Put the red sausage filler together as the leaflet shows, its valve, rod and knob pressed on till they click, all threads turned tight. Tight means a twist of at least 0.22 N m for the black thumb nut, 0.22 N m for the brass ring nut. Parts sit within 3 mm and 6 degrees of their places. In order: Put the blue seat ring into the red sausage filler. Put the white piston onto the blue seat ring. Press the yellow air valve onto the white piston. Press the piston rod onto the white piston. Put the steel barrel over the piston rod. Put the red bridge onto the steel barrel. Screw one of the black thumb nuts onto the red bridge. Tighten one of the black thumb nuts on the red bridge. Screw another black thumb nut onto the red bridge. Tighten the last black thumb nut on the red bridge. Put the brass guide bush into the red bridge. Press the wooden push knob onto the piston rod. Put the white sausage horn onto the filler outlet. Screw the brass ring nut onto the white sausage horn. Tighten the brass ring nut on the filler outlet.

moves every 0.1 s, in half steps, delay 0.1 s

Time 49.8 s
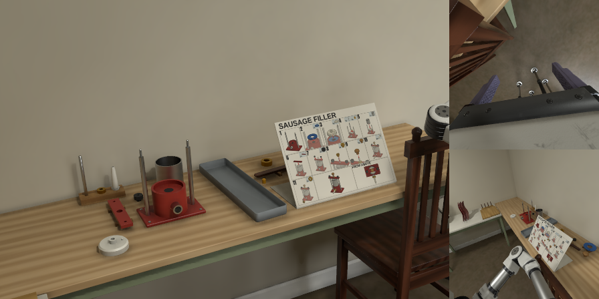C523 R745687677508599508600493495110e658650642

hold
R500496500
R500488500e500488500
R500474500e500474500
R500462500e500462500
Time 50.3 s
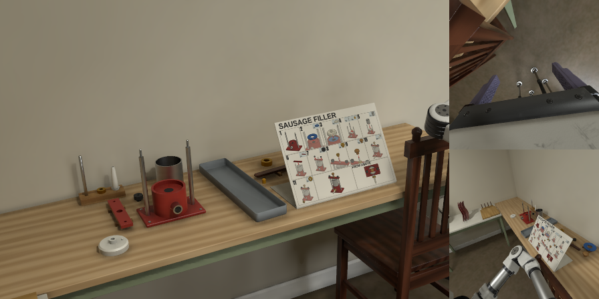C523 R745685677508599508600493495110e658649642

R500452500e500456500
R500446500e501450498
R500452500e500454500
R500456500e500456500
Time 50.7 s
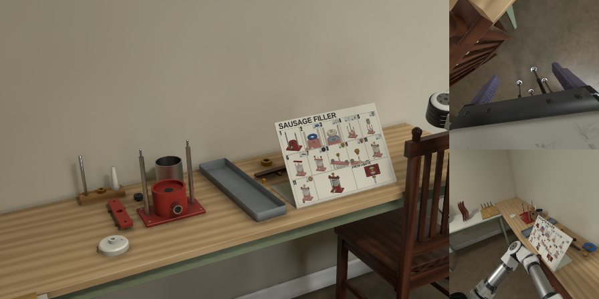C523 R745676677508599508600493495110e658640642

R500456500e500456500
R500458500e500458500
R500458500e500458500
R500458500e500458500
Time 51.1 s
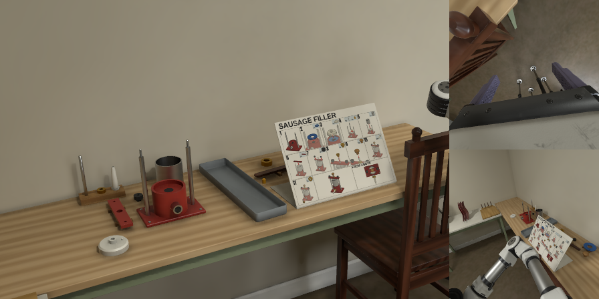C523 R745667677508599508600493495110e658631641

R500456500e500456500
R500458500e500456500
R500458500e500456500
R500458500e500458500
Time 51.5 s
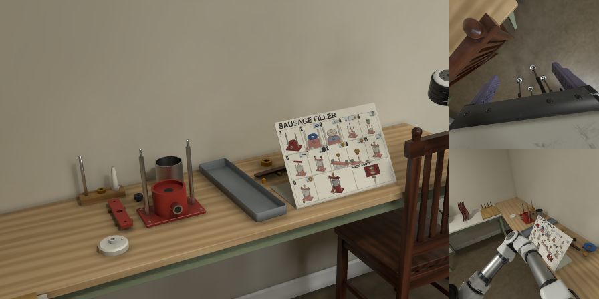C523 R745657677508599508600493495110e658622641

R500458500e500458500
R500458500e500458500
R500464500e500460500
R500474500e499468502
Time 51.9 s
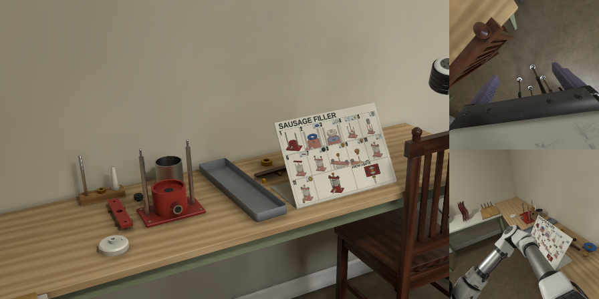C523 R745649677508599508600493495110e658613641

R500488500
hold
hold
hold
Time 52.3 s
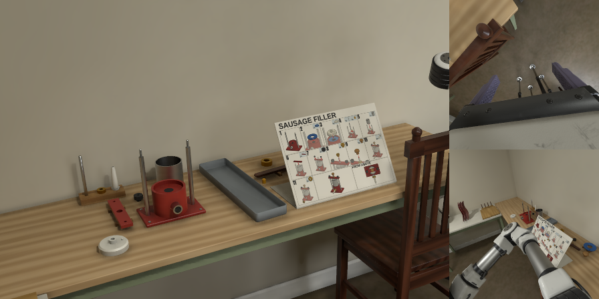C523 R745646677508599508600492495110e658609642

hold
hold
B502502500
B506505501
B512509503
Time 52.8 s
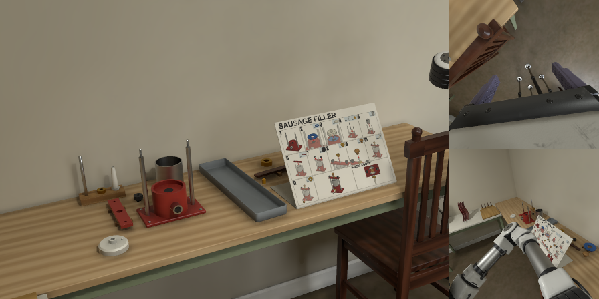C523 R745646678508599508600493495110e658609642

B518514504
B523518505
B528522506
B533526508
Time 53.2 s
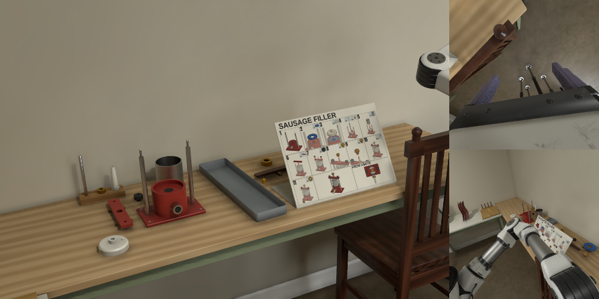C523 R736646681508599508600493496110e649609644

B537530509
B541533510
B545536510
B549539511
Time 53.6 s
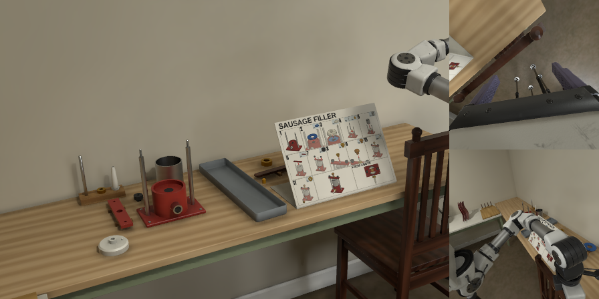C523 R711646688507599508600493499110e628609648

B552541512
B554543513
B556545513
B558547513
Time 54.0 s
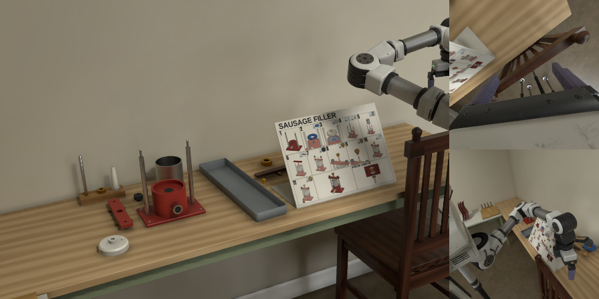C523 R680646697507599509600493502110e599609654

B559547513
B559547513
B559547513
B559547514
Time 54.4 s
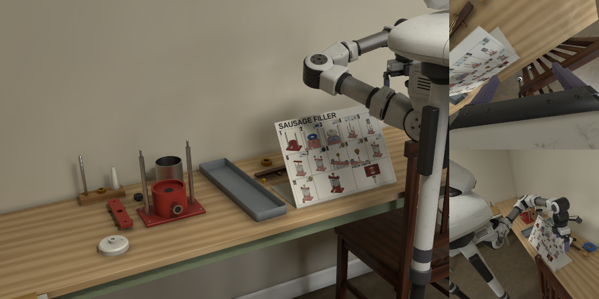C523 R649646704507599509600492506110e566609659

B558547514
B556545513
B554543512
B551541511
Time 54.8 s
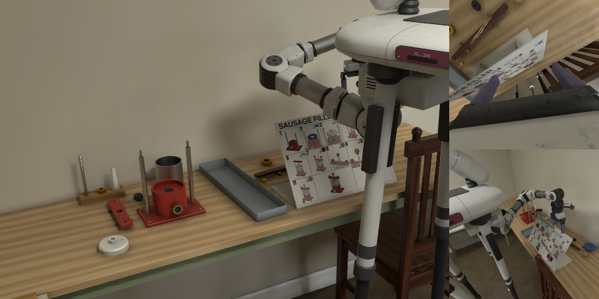C523 R609646712507599509599492510110e532609663

B548539511
B545536510
B541533510
B537529509
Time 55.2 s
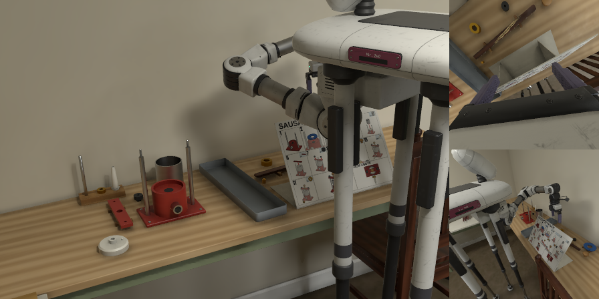C523 R580646717506599509599492513110e504609666

B533525507
B528521506
B522518505
B517514504
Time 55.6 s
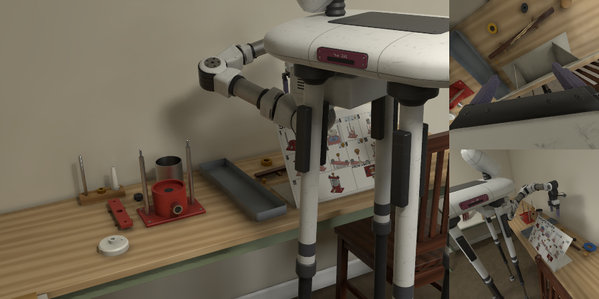C523 R561646720506599509599492515110e484609667

B512509503
B506505501
hold
hold
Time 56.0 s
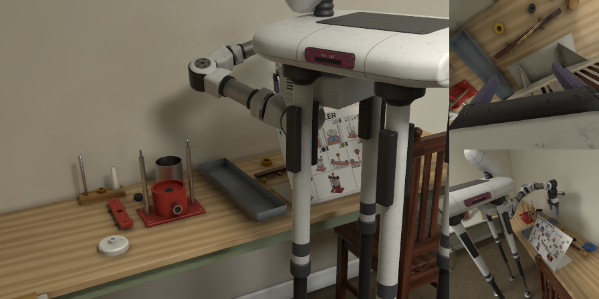C523 R555646720506599509598492516110e477609667

hold
hold
hold
B505501500
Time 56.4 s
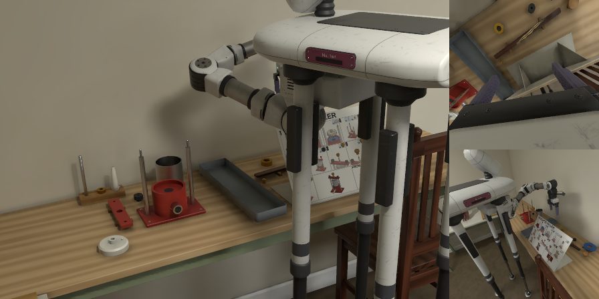C523 R555646720506599509598492516110e477609667

B518503500
B532504500
B538505500
B532504500
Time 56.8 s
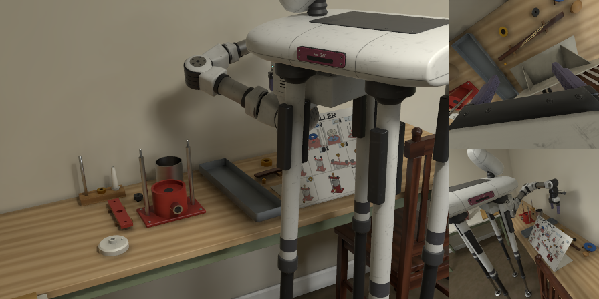C523 R549646725506599510599493516110e472609671

B516503500
hold
hold
hold
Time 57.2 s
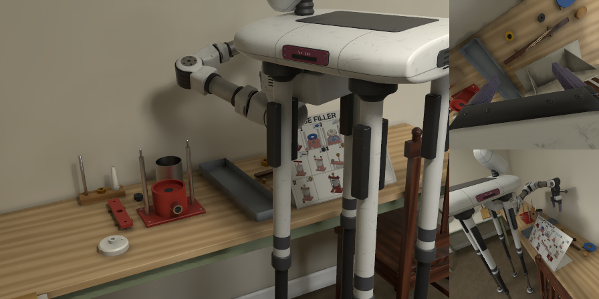C523 R544646729506599509598492516110e465609677

hold
hold
hold
R504504504500508500497
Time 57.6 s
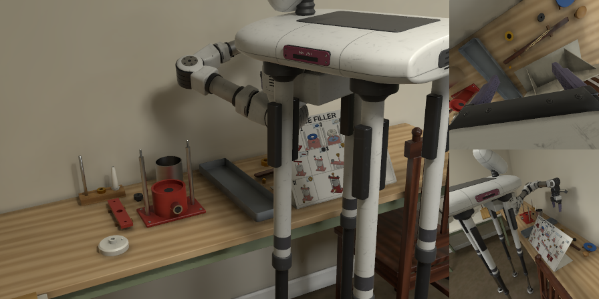C523 R544646729506599509598493516110e466609676

R511512511501516501490
R521522521501530504500
R530528530501542504480
R537536540500556506500
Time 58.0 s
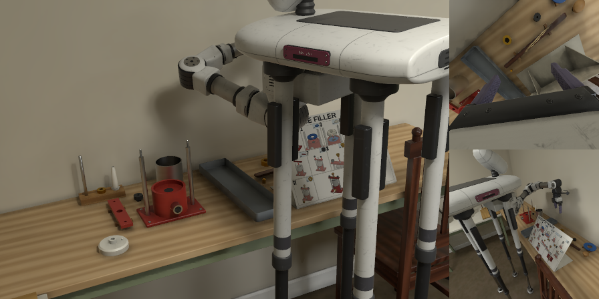C523 R547649732506599509600494500099e468611680

R544544547501566507488
R548548551501570507500
R550548549503570506489
R547546549503572506500
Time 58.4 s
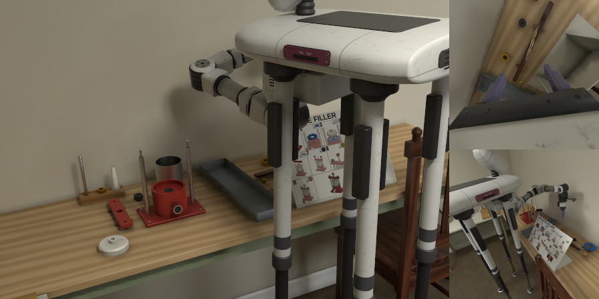C523 R556658742505600507590499456072e476616691

R547546549501572504490
R548548551500572506500
R550548549500572506489
R550548549501572504500
